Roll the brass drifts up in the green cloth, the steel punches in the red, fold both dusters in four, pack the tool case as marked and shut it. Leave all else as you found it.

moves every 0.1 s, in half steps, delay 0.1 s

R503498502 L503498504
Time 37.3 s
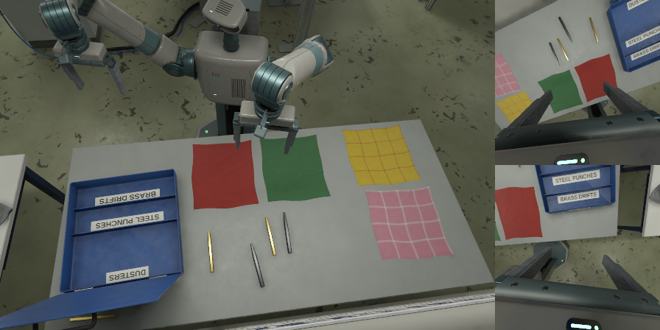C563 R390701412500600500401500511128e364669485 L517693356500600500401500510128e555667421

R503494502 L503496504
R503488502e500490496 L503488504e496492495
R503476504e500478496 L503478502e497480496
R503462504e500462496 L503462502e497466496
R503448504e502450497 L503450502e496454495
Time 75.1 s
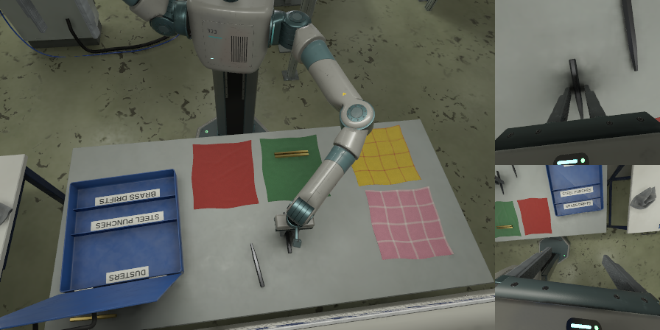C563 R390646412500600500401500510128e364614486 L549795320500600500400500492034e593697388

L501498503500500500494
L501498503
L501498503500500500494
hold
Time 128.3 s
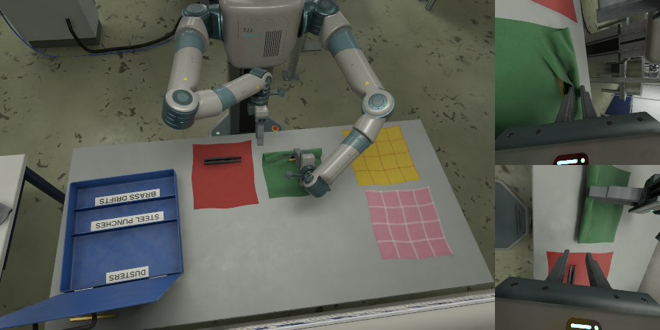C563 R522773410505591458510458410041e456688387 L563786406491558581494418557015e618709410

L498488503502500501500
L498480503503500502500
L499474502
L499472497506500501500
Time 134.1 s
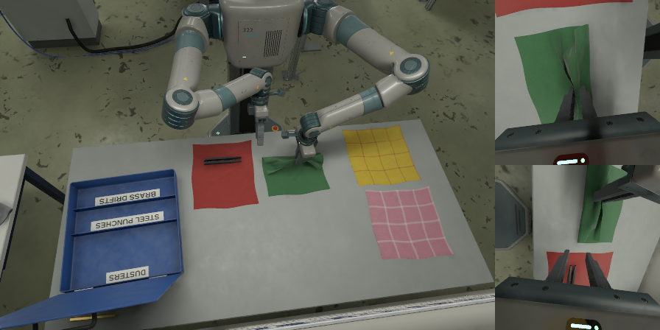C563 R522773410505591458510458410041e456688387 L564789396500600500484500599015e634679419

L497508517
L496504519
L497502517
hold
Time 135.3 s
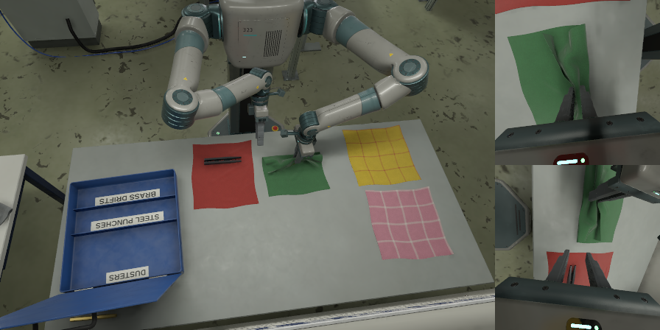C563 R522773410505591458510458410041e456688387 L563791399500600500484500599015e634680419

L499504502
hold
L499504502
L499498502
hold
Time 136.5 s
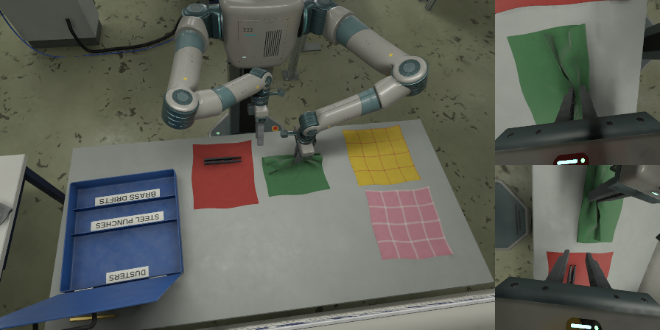C563 R522773410505591458510458410041e456688387 L563791399500600500484500599015e634681419

L497502501
L497506501
L499508502
L499510502
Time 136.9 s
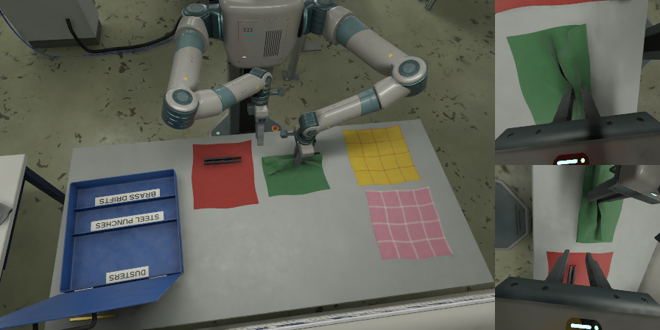C563 R522773410505591458510458410041e456688387 L563792399500600500484500599021e634681419

L499510502
L499514502
L499498502
hold
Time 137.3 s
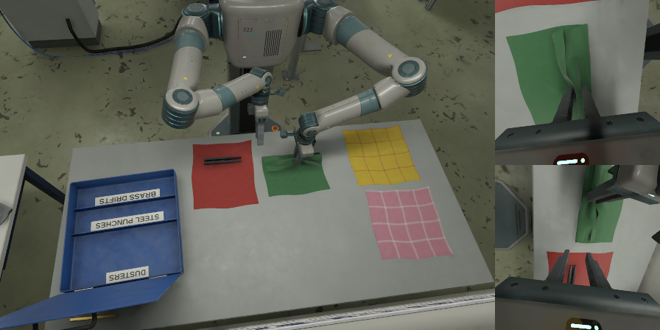C563 R522773410505591458510458410041e456688387 L563792399500600499484501599021e634682418

hold
hold
hold
hold
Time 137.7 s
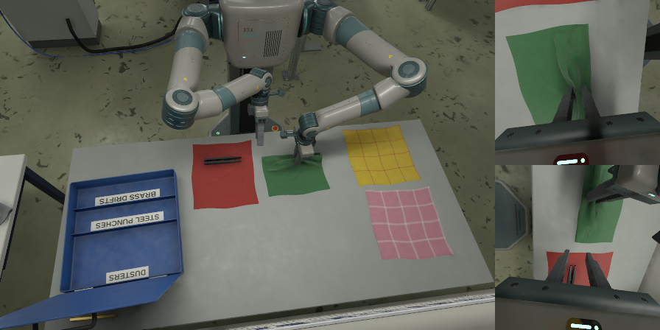C563 R522773410505591458510458410041e456688387 L563792399500600500484500599021e634682418

hold
hold
hold
hold
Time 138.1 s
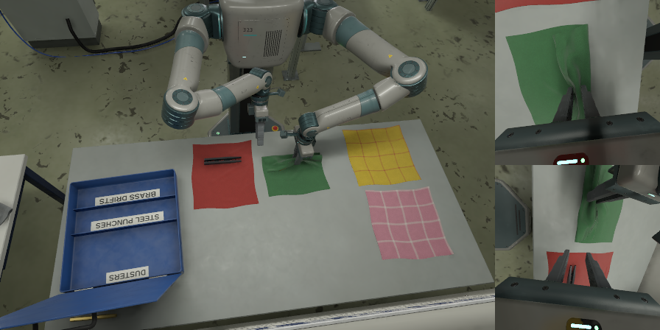C563 R522773410505591458510458410041e456688387 L563792399500600500484500599021e634682418

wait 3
L499498502500500500504
hold
L500496500
hold
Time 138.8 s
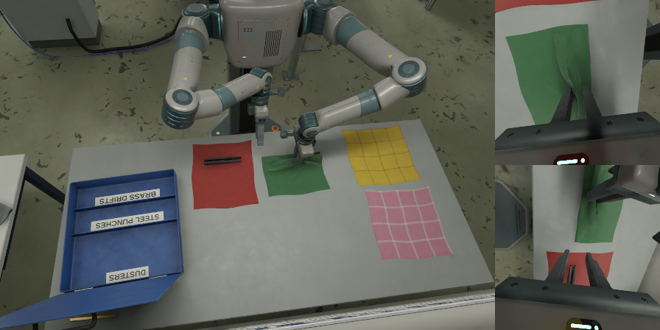C563 R522773410505591458510458410041e456688387 L563792399500600500484500599025e634682419

L501498498
L500502500
L500506500
L499508502
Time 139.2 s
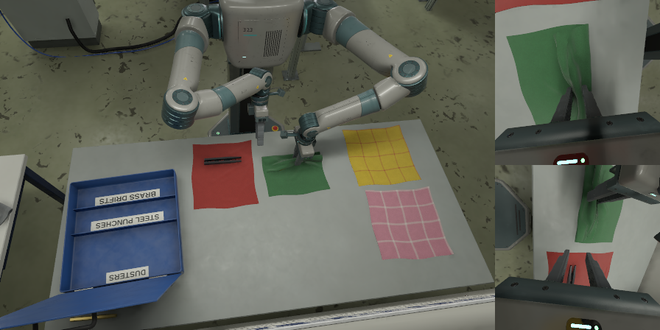C563 R522773410505591458510458410041e456688387 L563792399500600500484500599025e634682419

L499510502
L499510502
L499512502
hold
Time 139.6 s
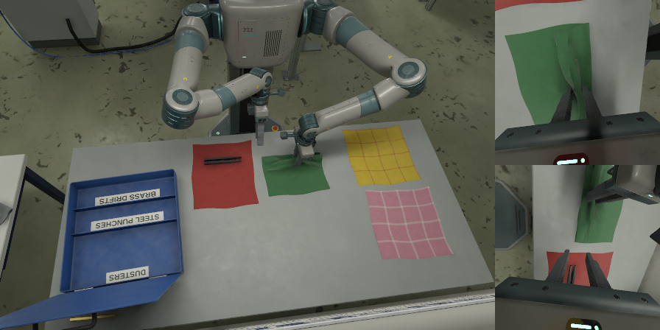C563 R522773410505591458510458410041e456688387 L563793399500600500484500599025e634683418

hold
L499504502503500499500
hold
hold
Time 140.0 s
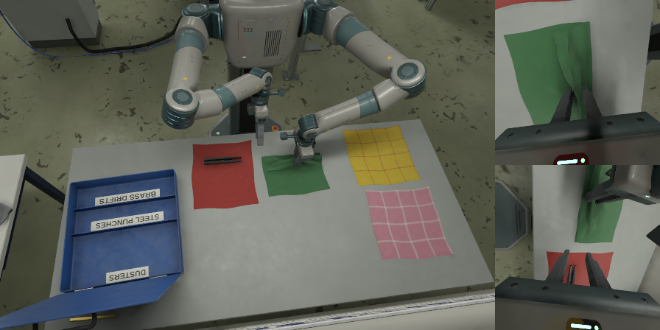C563 R522773410505591458510458410041e456688387 L563794398500600500484500599025e634683418

L498500503500500500500
hold
hold
hold
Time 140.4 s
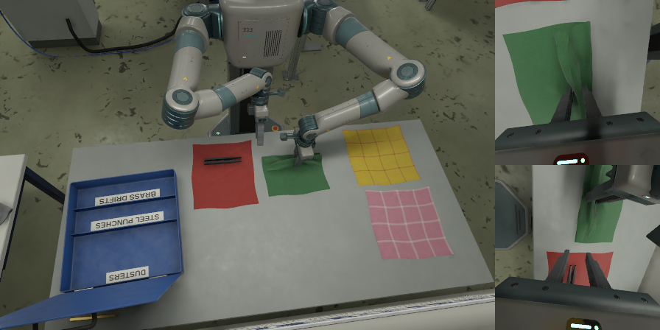C563 R522773410505591458510458410041e456688387 L563794398500600500484500599025e634684418

hold
hold
hold
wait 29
L499500502500500500496
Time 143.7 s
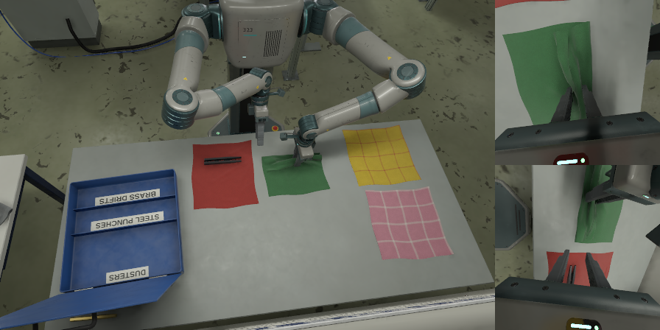C563 R522773410505591458510458410041e456688387 L563794399500600500484500599025e634683418

hold
hold
L500500500
L500500500500500500495
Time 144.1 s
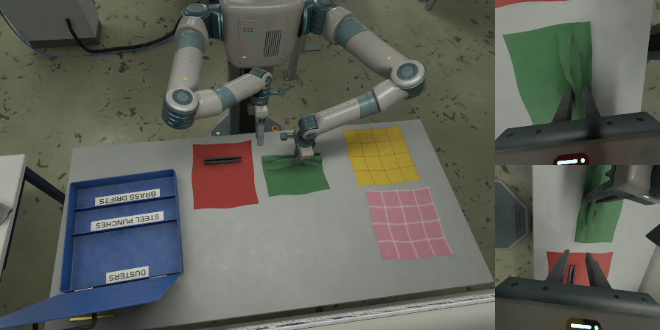C563 R522773410505591458510458410041e456688387 L563794399500600500484500599022e634684418

hold
L500500500500500500494
hold
L498500499500500500493
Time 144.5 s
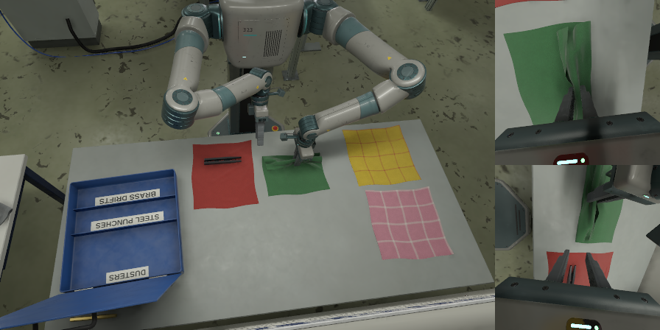C563 R522773410505591458510458410041e456688387 L563794398500600500484500599016e634684418

hold
L498500499
hold
L500500500
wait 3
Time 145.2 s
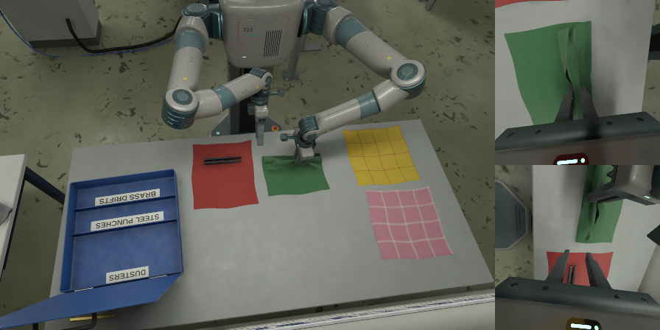C563 R522773410505591458510458410041e456688387 L563794398500600501484499599016e634684418

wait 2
L499496502
L499490502
L498484503500502500500
L498478503500504500500
L499474506500506500500
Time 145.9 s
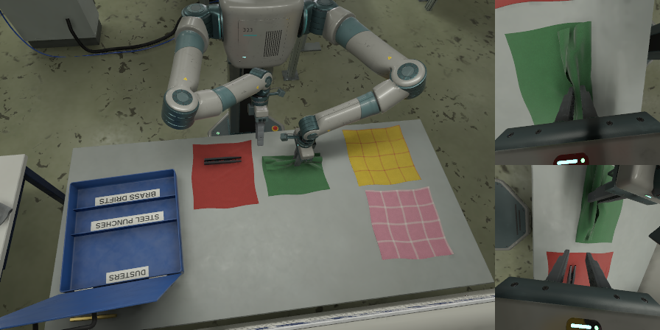C563 R522773410505591458510458410041e456688387 L563793398500600501484499599016e634683418

L499472506
L499474506500504500500
L497476505500504500500
L498482503
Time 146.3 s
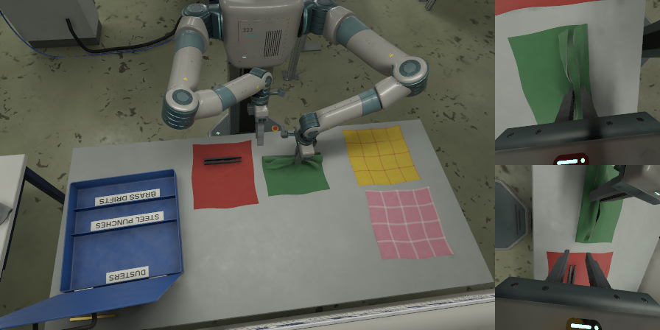C563 R522773410505591458510458410041e456688387 L563790399500600501487499599016e634681419

hold
hold
hold
hold
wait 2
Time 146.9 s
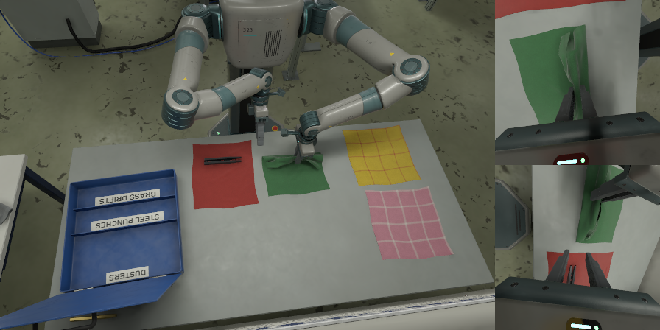C563 R522773410505591458510458410041e456688387 L563789399500600501488499599016e634680419

L496496503
R493498501 L493496501 B500502500
R485498498 L485496498 B499506500
R478498495 L480496495 B498510500
R475498495 L475498495e470498483 B498512499
R473498494 L472496493e469500482 B498513499
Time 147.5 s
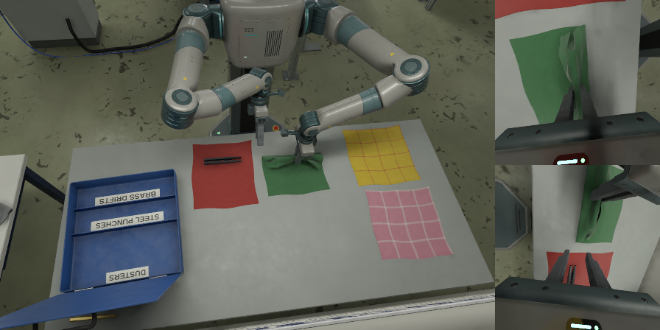C563 R523773410506591458510458410041e456688389 L564789399500600501488499599016e635680419

R472498493 L470496492e470500483 B498512500
R473500494 L473496494 B498509500
R480498498 L480496498 B499505500
L487496499
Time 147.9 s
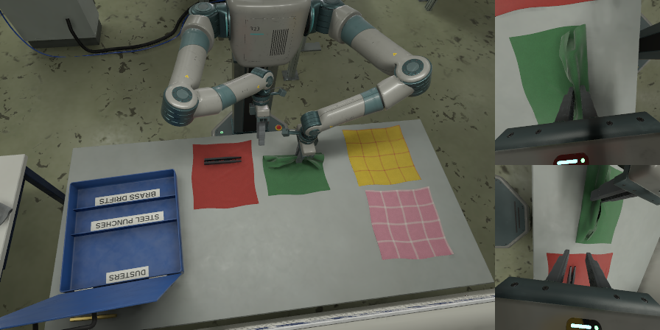C563 R523773410505591458510458410041e455687390 L564789399500600501488499599016e635680418

R491498500
hold
hold
hold
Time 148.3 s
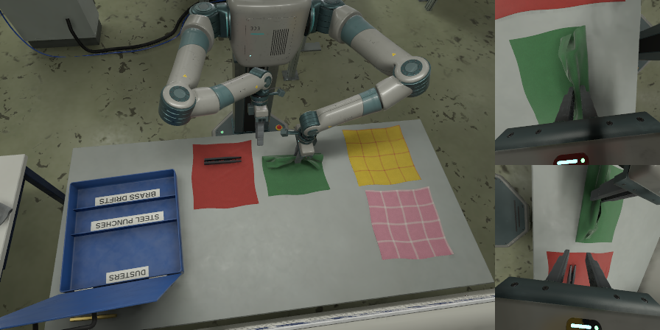C563 R522773410505591458510458410041e454687390 L563789399500600501488499599016e635680417

hold
L500494504506500501500
L501490507515500502500
L500486509526500503500
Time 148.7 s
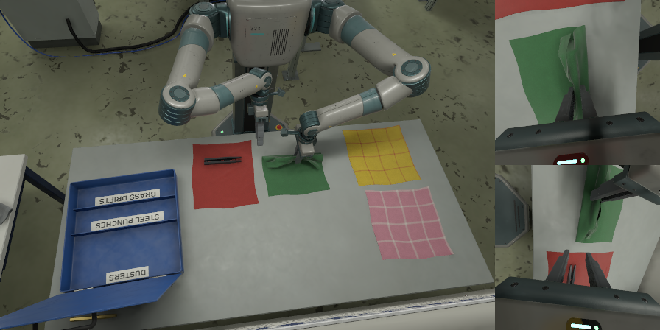C563 R522773410505591458510458410041e454687390 L563789399500600502488498599016e635680417

L499482513536500506500
L499482513540500506500
L498484515543500508500
L497488514544500507500
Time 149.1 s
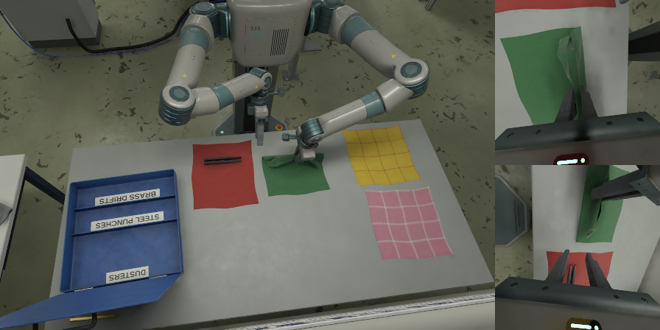C563 R522773410505591458510458410041e454687390 L563787400498598520488480597015e635684417

L497490514544500507500e478544483
L496490511544500507500e471542482
L496488511544500507500e470548481
L496488511544500507500e465550480
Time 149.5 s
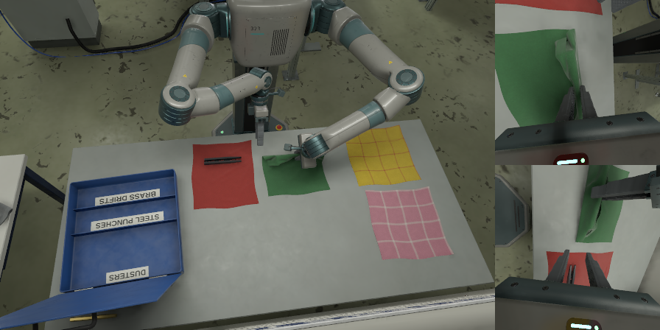C563 R522773410505591458510458410041e454687390 L563786402495591542489457590015e632690415

L498488512544500507500
L499488511544500507500
L497486510544500507500
L498486508543500506500
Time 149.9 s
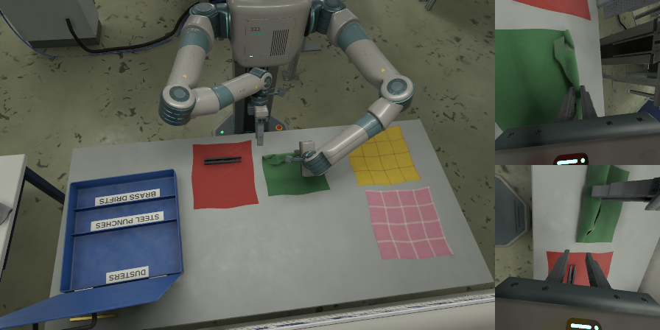C563 R522773410505591458510458410041e454687390 L563784403492578562490437577015e627698412

L497486510543500506500
L498488508536500506500
L499490506529500505500
L500492504
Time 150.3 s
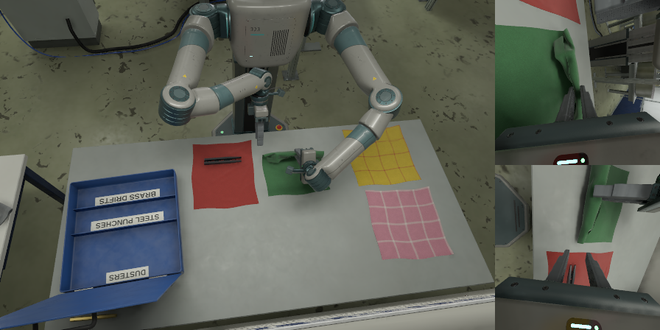C563 R522773410505591458510458410041e454687390 L563783404490562577492422562015e621707410

hold
L501496503504502500500
hold
hold
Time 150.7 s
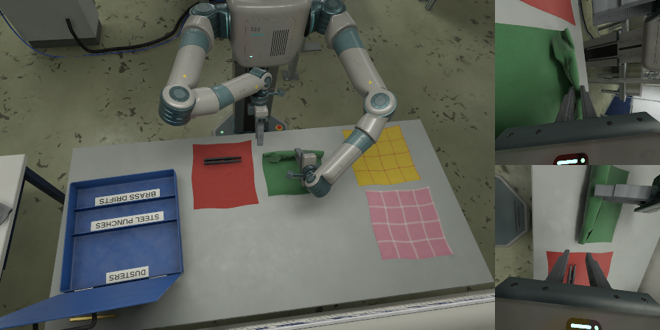C563 R522773410505591458510458410041e454687390 L563782404490558581493418557015e620708410

hold
hold
L498496503
L495496502 B499502500
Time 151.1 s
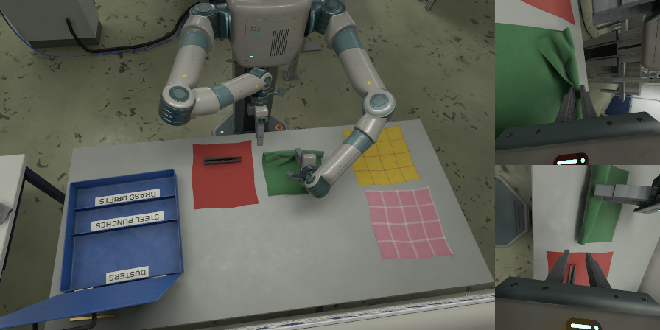C563 R522773410505591458510458410041e454687390 L563782404490557581493418557015e619709410

L489496499e481502494 B499505500
L484496496e476502494 B498507500
L481498494e470502492 B497509500
L475498491 B497511500
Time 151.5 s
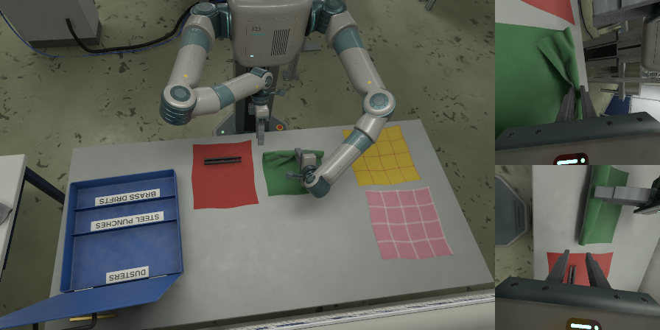C563 R524773411505591458510458410041e456687391 L563782405490557581493418557015e619708410

L469498490 B497513500
L467496489 B496514500
L464498487 B495515500
L462496486 B495515500
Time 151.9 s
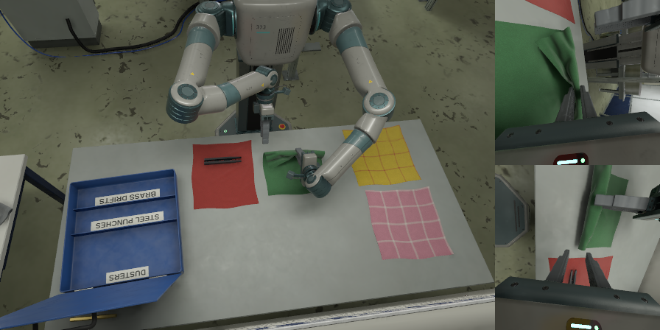C563 R529773413505591458510458410041e462687394 L564783405491557581493418557015e620709411

L459496487 B496516500
L459496484 B496515500
L460498485 B496515500
L464498487 B495514500
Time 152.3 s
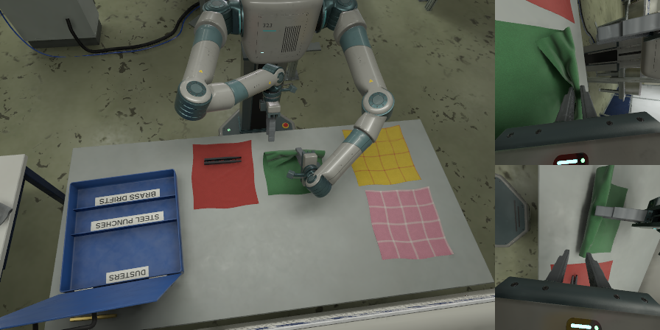C563 R535773416505591458510458410041e468687396 L564782405491557581493418557015e619711412

L465496489e455508495 B496513500
L470496492e456506493 B497511500
L473496492 B498509501
L479498493 B498507500
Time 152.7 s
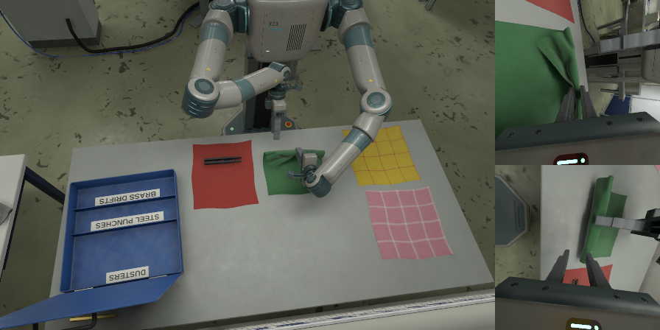C563 R540772418505591458510458410041e472687398 L564782405490557581493418557015e618712413

L485498494 B498504500
hold
L495496502
hold
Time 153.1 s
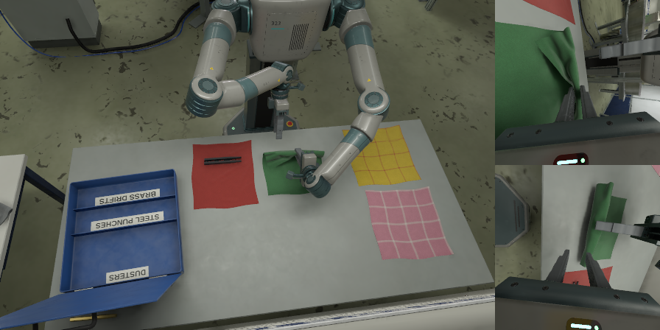C563 R541773419505591458510458410041e473687399 L563782405490557581493418557015e617712414

hold
hold
hold
R516504488485500498506
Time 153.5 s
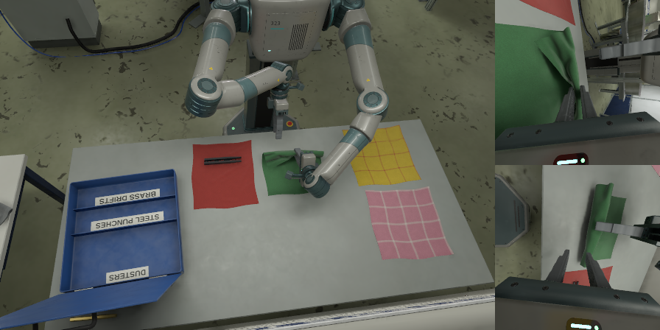C563 R541773418505591458510458410041e473687399 L562783405490557581493418557015e616712414

R532508472470500497512
R546512459456498496500
R551512453452500496507
R554512452450498495500
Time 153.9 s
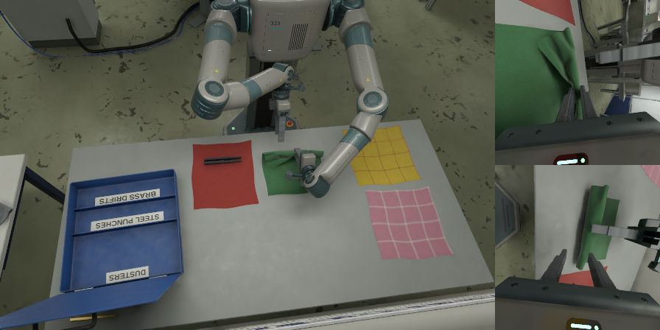C563 R545774414507584446510445417060e484692398 L562782405490557581493418557015e616712414

R552510456450500495500
R540506470463498496500
hold
hold
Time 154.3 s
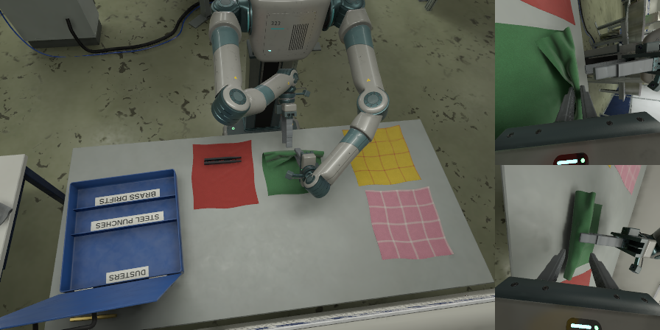C563 R553776408508569428508428432060e496698398 L563782405490557581493418557015e616712414

hold
R499498502498500499500
hold
hold
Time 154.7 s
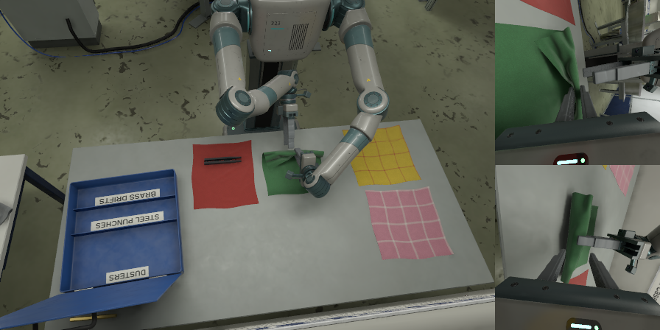C563 R553776407509567426508426434060e497698398 L562782405490557581493418557015e617712414

R499508497
R500516491
R502524480e488504498
R504530472
R504530468
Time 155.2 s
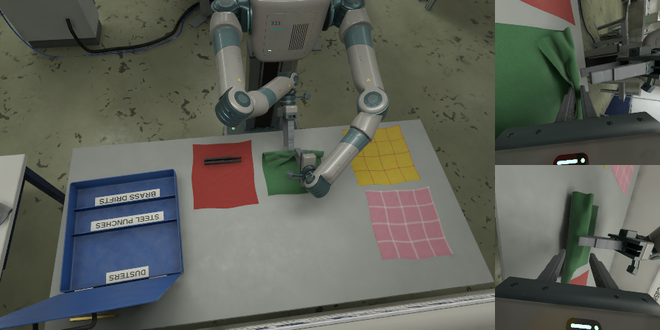C563 R553778405509567426508426434060e496699398 L562782405490557581493418557015e617712414

R504530468500500500496
R502526471
R501522478500500500496
R502512485
